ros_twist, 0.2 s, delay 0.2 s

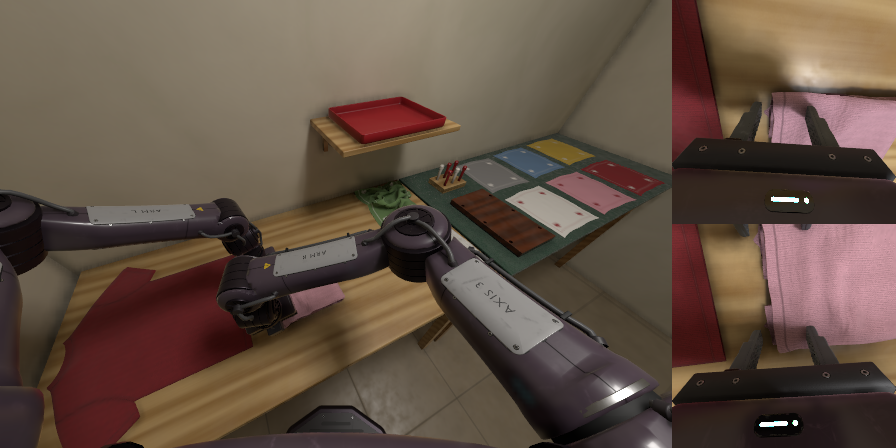R 383 157 30, 28 0 -96, 42 -90 12, 56. L 499 210 27, 5 -11 -99, 42 -90 12, 56. Base. Head 0 45. Camera 136 6 643, 70 0 -71, 0 -100 0

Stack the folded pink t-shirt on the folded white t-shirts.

right_twist: {linear: {x: -0.005, y: 0.000, z: -0.018}, angular: {x: 0.00, y: 0.00, z: 0.00}}
right_gripper: {position: 0.056}
left_twist: {linear: {x: -0.001, y: 0.003, z: -0.021}, angular: {x: 0.00, y: 0.00, z: 0.00}}
left_gripper: {position: 0.056}
cmd_vel: {linear: {x: 0.000, y: 0.000}, angular: {z: 0.00}}
head: {pan: 0.00, tilt: 0.00}
